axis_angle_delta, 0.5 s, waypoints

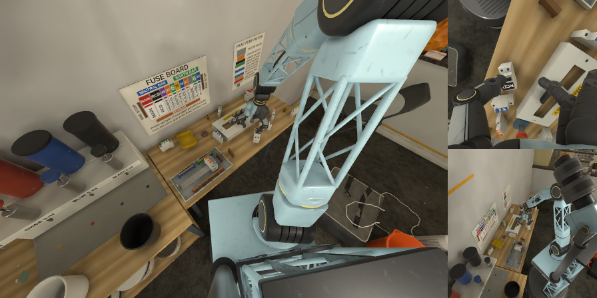R 555 -49 113, 1 4 -100, 56 83 4, 66, tips 0 -45 176, 30 124 158, 0 44 178, -30 125 157. Camera 10 193 757, 55 -8 -83, -15 -99 0

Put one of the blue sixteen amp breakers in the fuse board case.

position: 7.5 -12.1 -1.2; rotation: -0.03 0.00 1.00 10.5; gripper: 6.6; thumb: 0.0 -0.1 -0.1; index: 0.0 0.1 -0.1; middle: 0.0 0.1 0.0; ring: 0.0 0.0 0.0
